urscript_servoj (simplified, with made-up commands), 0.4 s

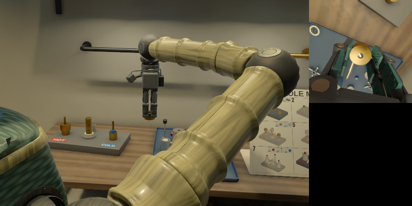R joints 112 26 77 87 110 89 -54, 801 -30 167, 0 0 -100, 93 37 0, 38. Torso joints 492. Base. Camera -203 -393 536, 90 31 -30, 33 -94 2
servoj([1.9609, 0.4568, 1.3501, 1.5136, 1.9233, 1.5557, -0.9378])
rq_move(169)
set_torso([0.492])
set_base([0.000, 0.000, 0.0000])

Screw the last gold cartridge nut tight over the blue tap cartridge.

servoj([1.8954, 0.3625, 1.4394, 1.4484, 1.8736, 1.5946, -1.6297])
rq_move(191)
set_torso([0.493])
set_base([0.000, 0.000, 0.0001])
